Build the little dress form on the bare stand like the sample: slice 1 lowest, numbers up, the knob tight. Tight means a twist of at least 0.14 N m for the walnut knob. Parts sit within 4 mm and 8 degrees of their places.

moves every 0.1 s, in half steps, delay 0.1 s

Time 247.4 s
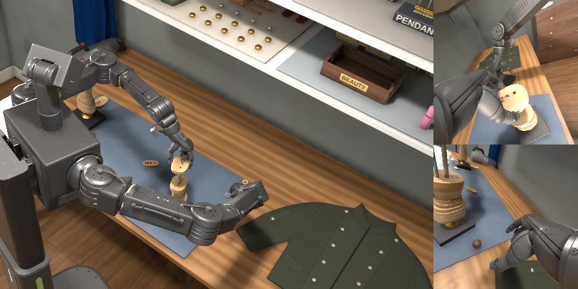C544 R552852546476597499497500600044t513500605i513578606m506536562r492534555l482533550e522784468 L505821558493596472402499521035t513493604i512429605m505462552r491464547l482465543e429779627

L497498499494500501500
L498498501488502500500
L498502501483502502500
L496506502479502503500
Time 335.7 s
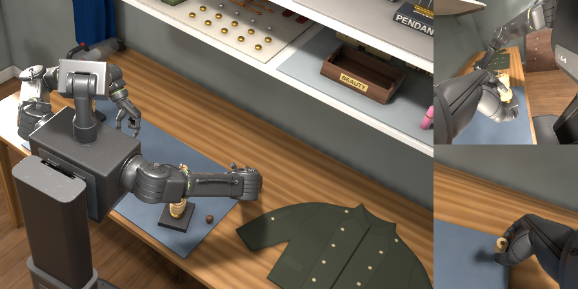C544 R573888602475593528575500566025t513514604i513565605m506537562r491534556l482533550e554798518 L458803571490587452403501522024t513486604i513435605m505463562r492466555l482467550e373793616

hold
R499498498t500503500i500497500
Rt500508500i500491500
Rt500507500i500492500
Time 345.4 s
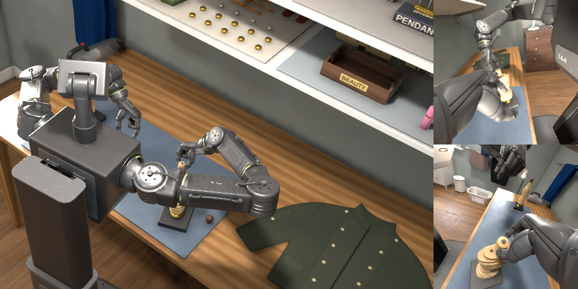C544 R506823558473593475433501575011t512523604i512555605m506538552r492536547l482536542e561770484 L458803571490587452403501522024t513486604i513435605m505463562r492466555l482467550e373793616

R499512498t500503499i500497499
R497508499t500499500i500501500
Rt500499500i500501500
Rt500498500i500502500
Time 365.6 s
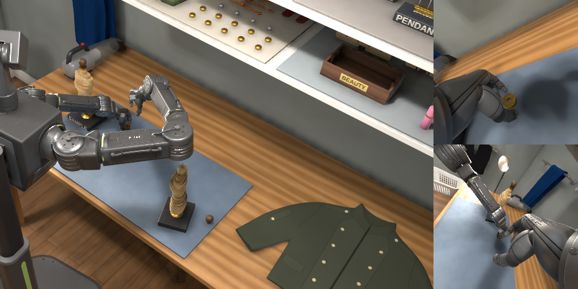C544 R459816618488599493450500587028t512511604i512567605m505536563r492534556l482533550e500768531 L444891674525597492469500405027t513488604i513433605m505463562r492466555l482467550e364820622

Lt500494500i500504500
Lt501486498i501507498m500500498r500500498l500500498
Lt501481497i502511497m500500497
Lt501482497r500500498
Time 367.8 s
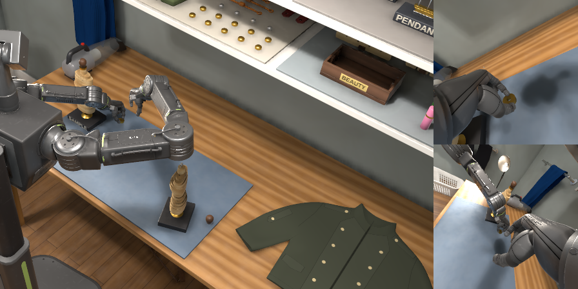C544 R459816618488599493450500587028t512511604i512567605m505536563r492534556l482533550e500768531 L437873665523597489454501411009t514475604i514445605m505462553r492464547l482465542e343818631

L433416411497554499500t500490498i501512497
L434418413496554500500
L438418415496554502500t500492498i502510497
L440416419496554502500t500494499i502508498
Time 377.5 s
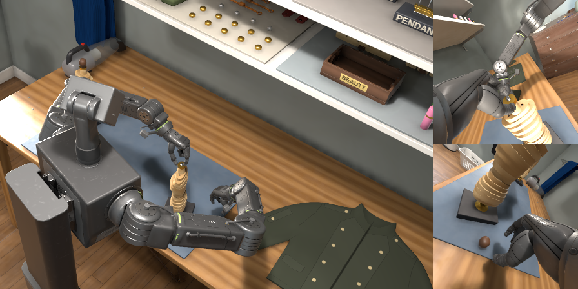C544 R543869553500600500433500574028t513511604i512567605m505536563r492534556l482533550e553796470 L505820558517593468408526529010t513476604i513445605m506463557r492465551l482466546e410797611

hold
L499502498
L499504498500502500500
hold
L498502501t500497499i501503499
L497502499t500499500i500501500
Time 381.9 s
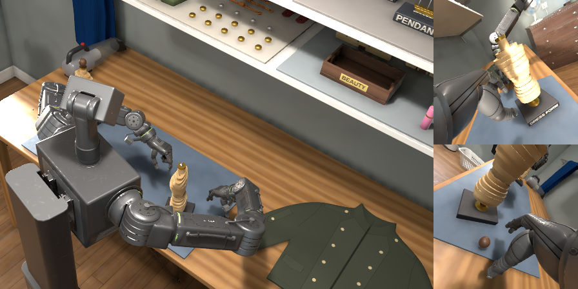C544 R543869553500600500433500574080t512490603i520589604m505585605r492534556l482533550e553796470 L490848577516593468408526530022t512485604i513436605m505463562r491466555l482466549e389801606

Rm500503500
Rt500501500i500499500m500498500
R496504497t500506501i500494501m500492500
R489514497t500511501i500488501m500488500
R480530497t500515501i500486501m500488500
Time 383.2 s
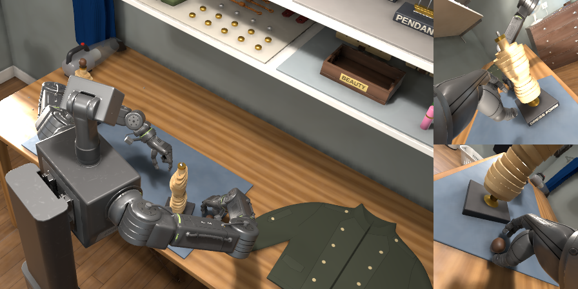C544 R537884553500600500433500574045t513512605i520570606m505570605r491534555l482533550e550805473 L490848577516593468408526530022t512485604i513436605m505463562r491466555l482466549e389801606

Rt500497500r500500501l500500501
Rt500498500
Rt500501500i500499500m500499500
Rt500507500i500493500m500493500
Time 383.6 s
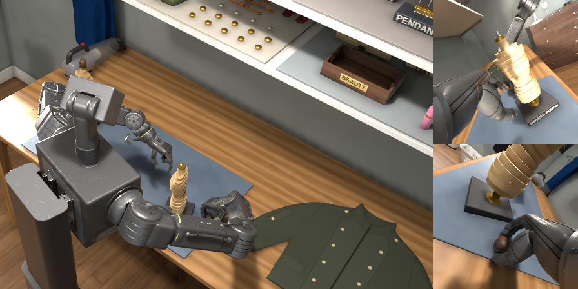C544 R537887553500600500433500574043t512512605i520568606m505567605r492534556l482533550e549806473 L490848577516593468408526530022t512485604i513436605m505463562r491466555l482466549e389801606

Rt500511500i500488500m500489500
Rt500504500i500498500m500498500r500500499l500500499
Ri500498500m500499500
Rt500500499i500498500m500499500
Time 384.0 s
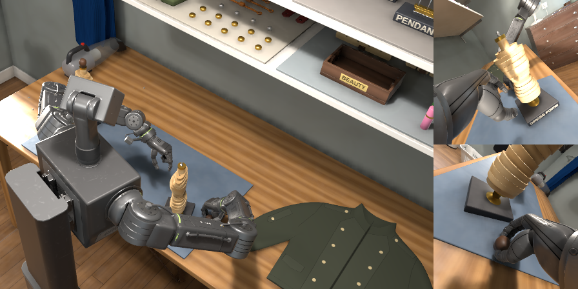C544 R537887553500600500433500574027t513520605i520560606m505559605r492534556l482533550e549806473 L490848577516593468408526530022t512485604i513436605m505463562r491466555l482466549e389801606

Rt500506499i500494499m500495499
Rt500501500i500498500m500499500
Ri500498500m500499500r500500501l500500501
Rt501506499i499496499m500498499r500500499l501500500
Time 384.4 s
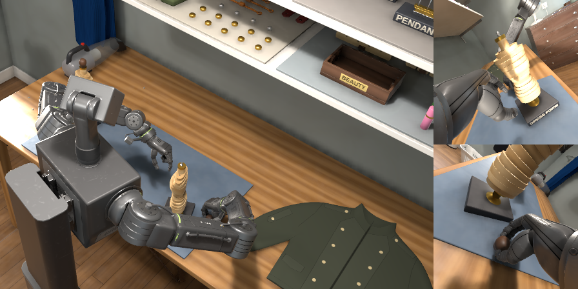C544 R537887553500600500433500574026t512520604i520559606m505558605r492534555l482533549e549806473 L490848577516593468408526530022t512485604i513436605m505463562r491466555l482466549e389801606

Rt501512497i499493498m500495498r500500497l500500498
Rt502514496i499493498m500494498l501500498
Rt501513497l501500498
Ri499492498r500500498l501500498
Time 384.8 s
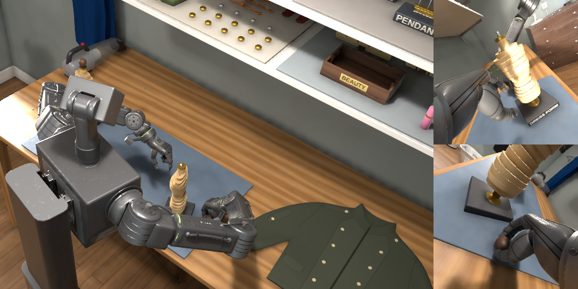C544 R537887553500600500433500574024t512521604i520558605m505558604r492534553l482533548e549806473 L490848577516593468408526530022t512485604i513436605m505463562r491466555l482466549e389801606

Rr500500498
Rr500500498l500500498
hold
Rr500500498l500500498
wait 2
R499488498r499501499l500501499
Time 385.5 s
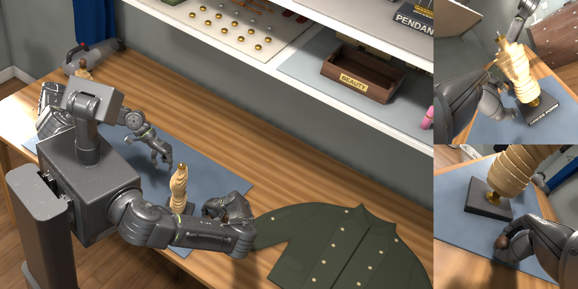C544 R537887553500600500433500574024t512521604i520558605m505557605r492534549l482533544e549806473 L490848577516593468408526530022t512485604i513436605m505463562r491466555l482466549e389801606

R499474498
R500448496500496500500
R498424492500492500500
R498398488500484500500t502513497r500501499l500501499
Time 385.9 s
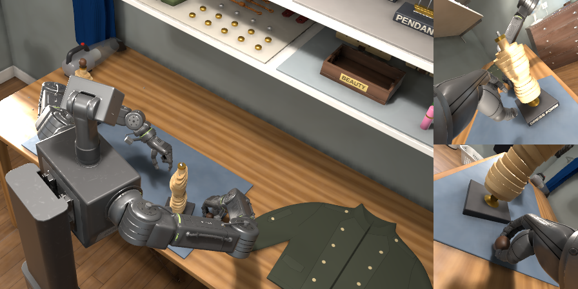C544 R537882553500600500432500574024t512521604i520558605m505557605r491535548l482534544e550804473 L490848577516593468408526530022t512485604i513436605m505463562r491466555l482466549e389801606

R497378481500476500500e525434475
R495364475500468500500e524428478
R495356471500462500500e521430480
R493354470498458501500e516432480
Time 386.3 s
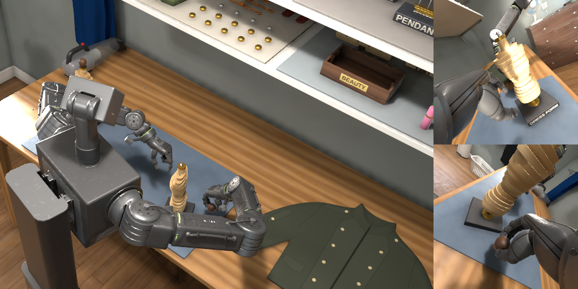C544 R536864550501600501424500565024t513521604i520558605m505557605r491535547l482535543e554795469 L490848577516593468408526530022t512485604i513436605m505463562r491466555l482466549e389801606

R492352473498456501500e512436489
R486354478498454501500e509436500
R478354485499454503500e505442513
R465358499499452503500e501434531
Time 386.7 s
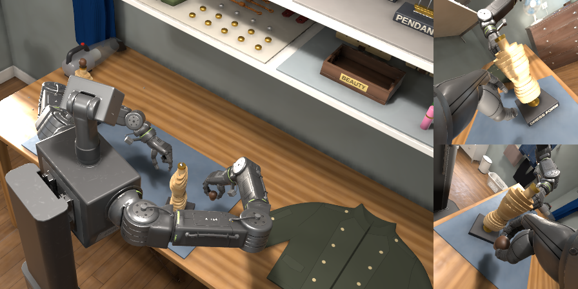C544 R535842546501600501411501546024t513521604i520558605m505557605r491535547l482535543e556785466 L490848577516593468408526530022t512485604i513436605m505463562r491466555l482466549e389801606

R452360513498452501500e494418551
R438372532498454501500e486410574
R427386549498456501500e474406594
R416404564498458501500e463420607
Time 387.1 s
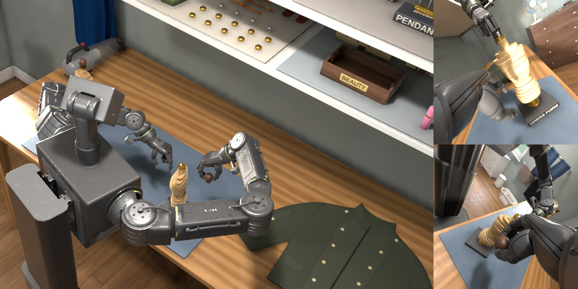C544 R528821549500600500403500523024t513521604i520558605m505557605r491535547l482535543e556773471 L490848577516593468408526530022t512485604i513436605m505463562r491466555l482466549e389801606

R413420570500462500500e456440611
R417436568500468500500e453458601
R424450562500474500500e452466588
R443470545500482500500e461478569
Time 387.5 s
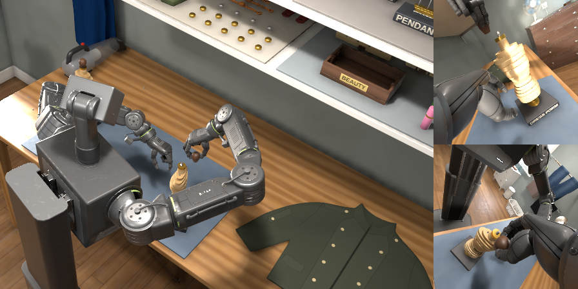C544 R516809560500600500400500503024t513521604i520558605m505557605r491535547l482535543e550762487 L490848577516593468408526530022t512485604i513436605m505463562r491466555l482466549e389801606

R461492528e470480546
R478504514
hold
R497502499
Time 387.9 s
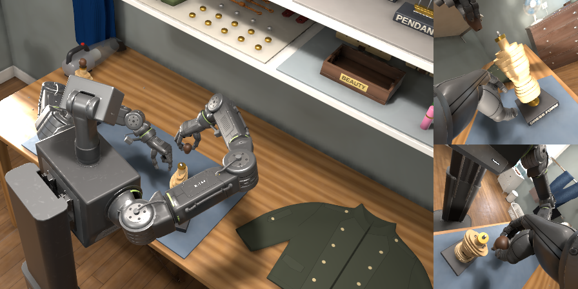C544 R509807565500600499400500497024t513521604i520558605m505557605r491535547l482535543e545758496 L490848577516593468408526530022t512485604i513436605m505463562r491466555l482466549e389801606

hold
Rt500513497r500501499
hold
hold
hold
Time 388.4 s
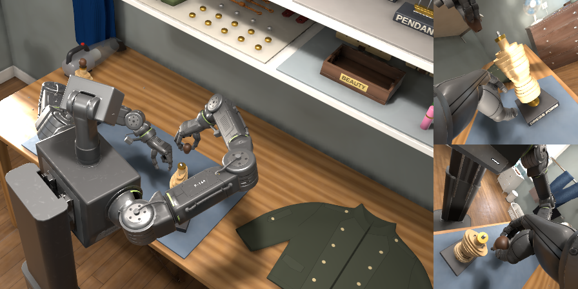C544 R509808565500600500400500497024t512521604i520558605m505557605r492536547l482535543e545758497 L490848577516593468408526530022t512485604i513436605m505463562r491466555l482466549e389801606

hold
R500500496
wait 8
R496498484
R492500473
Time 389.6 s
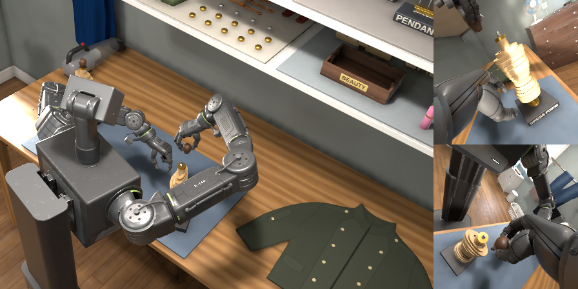C544 R509808565500600500400500497024t512521604i520558605m505557605r492536547l482535543e545758497 L490848577516593468408526530022t512485604i513436605m505463562r491466555l482466549e389801606

R485504456501498502500
R482512446
R484518454t502513497m500495499
R490522469
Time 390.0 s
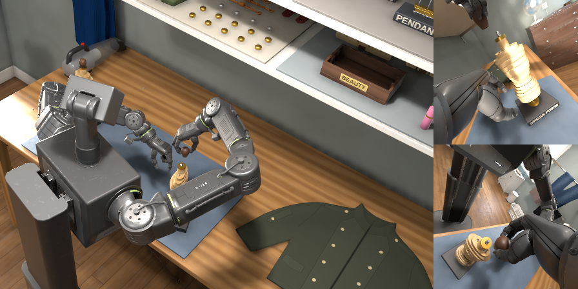C544 R507808561500600500400500496024t512521604i520558605m505557605r492536547l482535543e547758493 L490848577516593468408526530022t512485604i513436605m505463562r491466555l482466549e389801606

R496518484
hold
hold
hold
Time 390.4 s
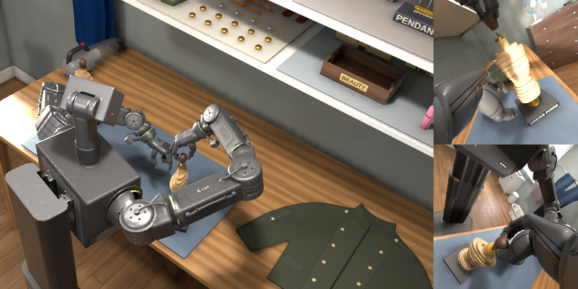C544 R506811557500600500400500496024t512521604i520558605m505557605r492536547l482535543e549760490 L490848577516593468408526530022t512485604i513436605m505463562r491466555l482466549e389801606

hold
hold
R499502498e497496504
R499506498500502500500
R499508498
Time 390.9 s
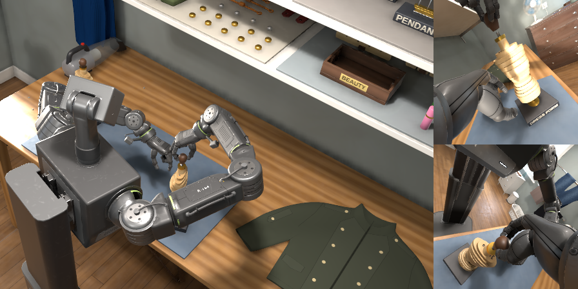C544 R506812557499600500400499496024t512521604i520558605m505557605r492536547l482535543e549760490 L490848577516593468408526530022t512485604i513436605m505463562r491466555l482466549e389801606

R499508498
R500508496
R500510496
R500510496
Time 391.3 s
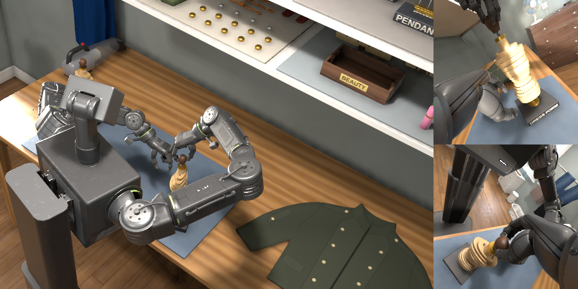C544 R506813557500600500400500497024t512521604i520558605m505557605r492536547l482535543e549760490 L490848577516593468408526530022t512485604i513436605m505463562r491466555l482466549e389801606

R501510497
R501510497
R501510497
R502510495
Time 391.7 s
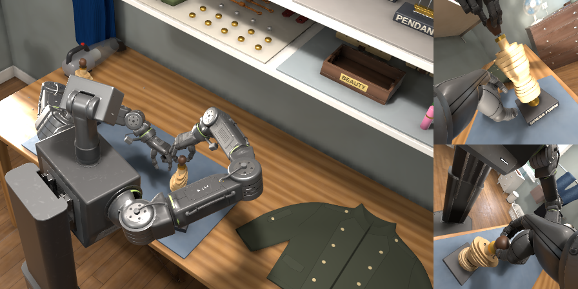C544 R506815557499600500400499497023t512521604i520558605m505558605r492536547l482535543e549761490 L489848577516593468408526530022t512485604i513436605m505463562r491466555l482466549e389801606

R502512495
R501498497
hold
hold
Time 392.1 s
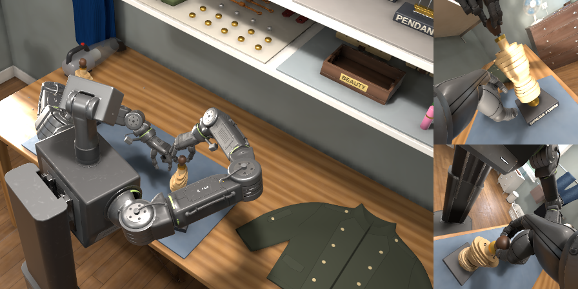C544 R506815557499600500400499497023t512521604i520558605m505558605r492536547l482535543e549761490 L489848577516593468408526530022t512485604i513436605m505463562r491466555l482466549e389801606

hold
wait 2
R502500495501512497500
R502500495501530497500
R502500495501558497500e514480458
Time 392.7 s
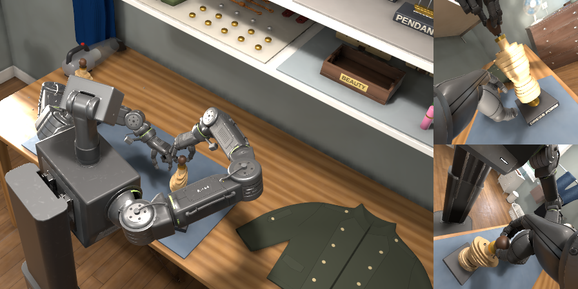C544 R506815557500600500400500498023t512521604i520558605m505558605r492536547l482535543e549761490 L490848577516593468408526530022t512485604i513436605m505463562r491466555l482466549e389801606

R502500495500584500500
R501500497500610500500e509442433
R501500497503626501500
R501498497503628501500e470378453
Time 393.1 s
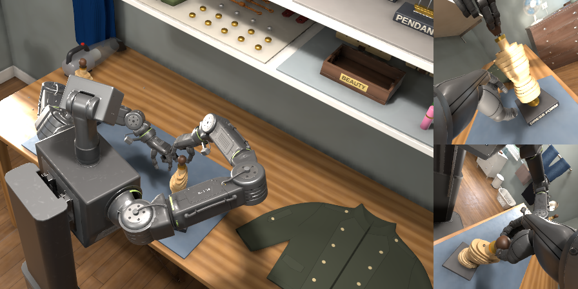C544 R506815557501600499406502534023t512522604i520558605m505558605r492536547l482535543e551756483 L489848577516593468408526530022t512485604i513436605m505463562r491466555l482466549e389801606

R501498497504620503500
R500498496504596503500
R500498496504572503500
R501498497503542501500
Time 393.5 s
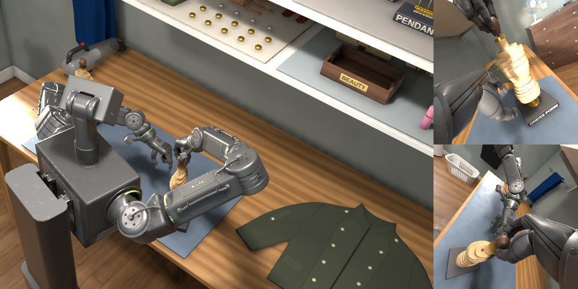C544 R506815557501600499446501584024t513521604i520558605m506558605r492536547l482535543e544736478 L490848577516593468408526530022t512485604i513436605m505463562r491466555l482466549e389801606

Rt503513496i499493499m499494498
R503498496500510500500
hold
Rt501511497i499494498m500496498
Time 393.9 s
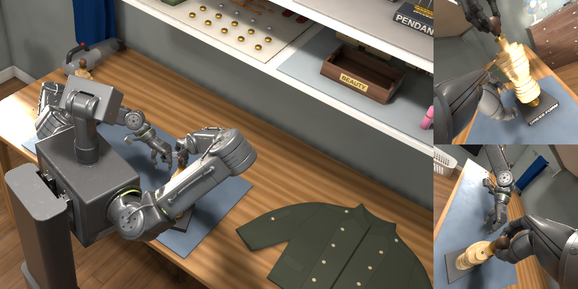C544 R506815557501600500462500592023t513521604i520558606m505557605r492536547l482535543e535725480 L489848577516593468408526530022t512485604i513436605m505463562r491466555l482466549e389801606

R501498497500500500500t500509498m500496499
Rt500511497
Rt500512497i498492499m500495499
Rt500513497m500495498
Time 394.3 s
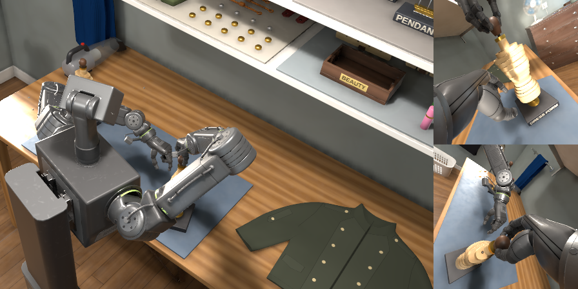C544 R506815557501600500463500593024t514521604i521558605m505557605r492536547l482535543e535725480 L489848577516593468408526530022t512485604i513436605m505463562r491466555l482466549e389801606

R498500496500498500500t500510498i499494499m500496499
R498500496500486500500t500503499i500498499m500499499e531534490
R498500496500468500500t500499500i500501499m500501500
R501500497500440500500t500499500i500502500m500502500e593628474
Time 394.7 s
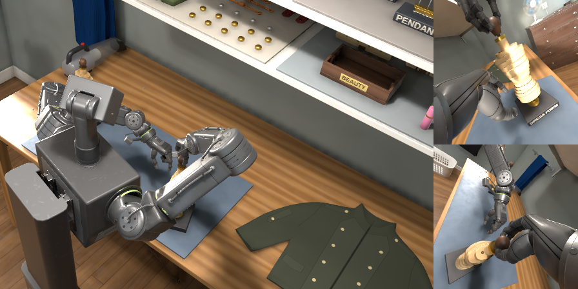C544 R506815557501600500461500592024t514521604i520558606m505557605r492536547l482535543e536726480 L489848577516593468408526530022t512485604i513436605m505463562r491466555l482466549e389801606

R503500496500410500500t500499500i500502500m500502500
R503500496500384500500t500498500i500503500m500503500e573662513
R502500495499366503500
R500498496499364503500m500502500e510606568
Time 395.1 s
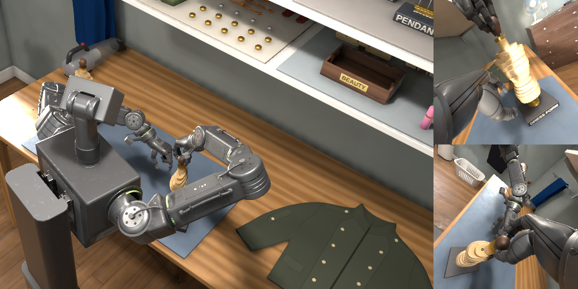C544 R506815557502600499429502570029t514519604i520561605m505560605r492536547l482535543e549746478 L490848577516593468408526530022t512485604i513436605m505463562r491466555l482466549e389801606

R496498497500370504500t499503500m501497500r500498509l501498507
R496498497500394504500i499499500m501498500
R496498497499424503500t499507499i499496500m500496499r500499506l500499505e480526559
R498498496500466500500t500511498i499494499m500495498r500500499l500500499
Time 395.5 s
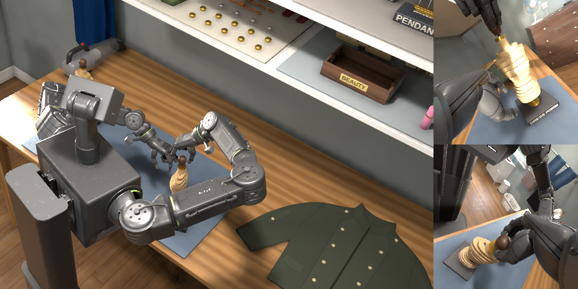C544 R506815557501600500400501509029t513520604i520562605m505560605r492534553l482533548e550761488 L490848577516593468408526530022t512485604i513436605m505463562r491466555l482466549e389801606

R500498496500508500500t501511497i500494499m500495498
R500498496500550500500t500510498i500494499m500494499e512482464
R500498496500586500500r500500498l501500498
R500498496502616499500r500500498e514444426
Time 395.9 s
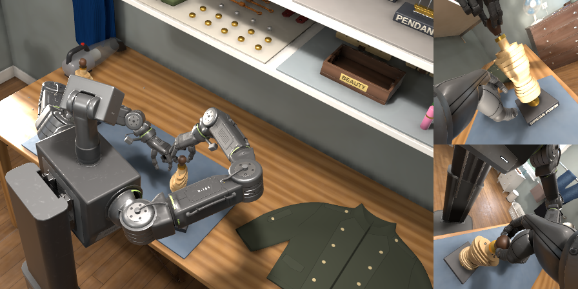C544 R506815557501600500400501502024t513522604i520559605m505559605r492534552l482533547e550761489 L490848577516593468408526530022t512485604i513436605m505463562r491466555l482466549e389801606

R500498496502634499500t502511497m500494498r500500498l500500498
R500498496503636501500t502512497i499494499m500493498r500500498l500500498e479384441
R499498498504628503500r500500498
R499498498505604504500r500501498l500501498
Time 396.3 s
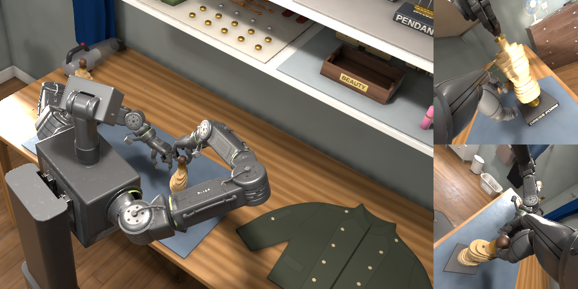C544 R506815557503600499421503562024t513523604i520559605m506559605r492534550l482533545e550750479 L489848577516593468408526530022t512485604i513436605m505463562r491466555l482466549e389801606

R499496498504574503500t501509498i499496499m500495499l500501499e427384508
R498498496504532503500t500503500i500499500m500499500r500500501l500500501
R499498498501492502500t499500500i500501500m500501500
R501500497500450500500t500500499i500502500m500502500
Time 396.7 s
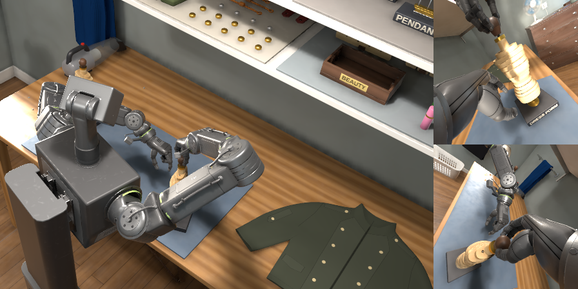C544 R506815557501600500457500590025t513521605i520559605m506558605r492534548l482534544e541732478 L489848577516593468408526530022t512485604i513436605m505463562r491466555l482466549e389801606

R503500496500414500500t500500499i500503500m500503500
R504500495498384501500t500499500i500504500m500503500e560652517
R502498495498366501500t500499500i500502500
R498498496499362503500t500498500r500500501l500500501e504598571
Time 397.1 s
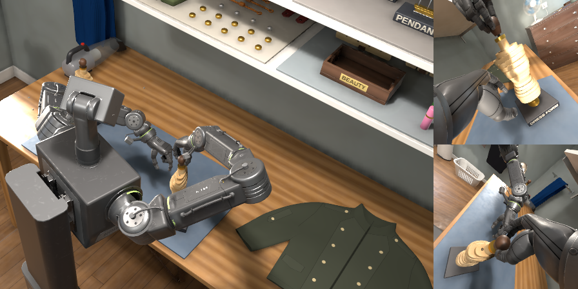C544 R506815557502600500429502570029t513519604i520562605m506561605r492534550l482534545e550749477 L490848577516593468408526530022t512485604i513436605m505463562r491466555l482466549e389801606

R495496496500370504500t500503500i500497500m500497500r500500506l500499505
R495496496500394504500t500504500i500495500m500495500
R495496496500422504500i500495500m500494500
R498498496499466503500t500499500i499499500m500499499e489508529
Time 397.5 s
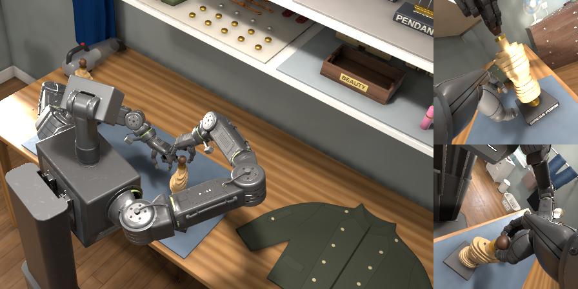C544 R506815557502600500400502509027t513520604i520561605m506560606r492534554l482533549e550762487 L490848577516593468408526530022t512485604i513436605m505463562r491466555l482466549e389801606

R500500496500506500500t500505499i499498500m500497499r500500499
R502500495500550500500t500511497i499497499m500496498r500500497l501500498
R500498496500586500500t500509498e519470439
R500498496500616500500t501508498i500496499m499495498r500500498
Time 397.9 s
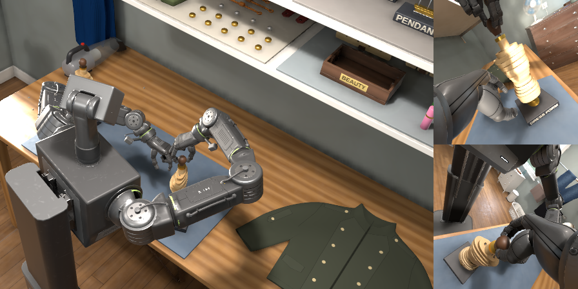C544 R506815557501600500400501502025t512522604i520559605m506559605r492534554l482533549e550763489 L490848577516593468408526530022t512485604i513436605m505463562r491466555l482466549e389801606

R501498497502634499500t502509498m499494498r500500498l501500498e504420425
R500498496503636501500t503510498i499495499r500500498e484390438
R498496496504628503500i499494499m500494498r500500498l500500498
R498496496505604504500r500500498l500500498
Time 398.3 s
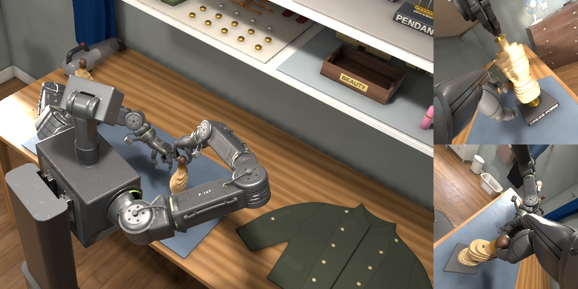C544 R506815557503600499421503561024t513523604i520559605m505559605r492534552l483533547e551752479 L490848577516593468408526530022t512485604i513436605m505463562r491466555l482466549e389801606

R498496496505574504500t500508498i499495499m500496499e444394501
R498496496504532503500t500503500i500499500m500499500r500500501l501500500
R499498498501492502500t500500499i500501500m500501500l500500501
R501498497500450500500t501499500i500502500m500502500
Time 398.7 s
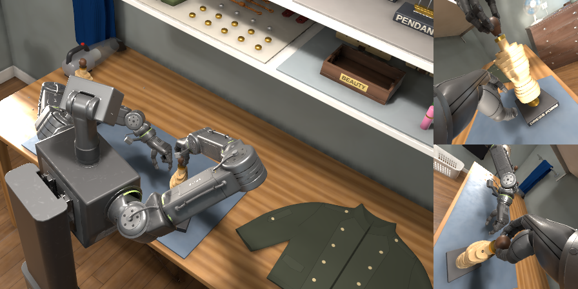C544 R506815557501600500457500590024t513521604i520559605m505558605r492534550l483533545e543735477 L489848577516593468408526530022t512485604i513436605m505463562r491466555l482466549e389801606

R501500497500414500500t501499500i500503500m500503500l500500501
R502500495500384500500e547642524
R500500496499366503500
R498498496499362503500t499498500r500500501l500500501e499590573
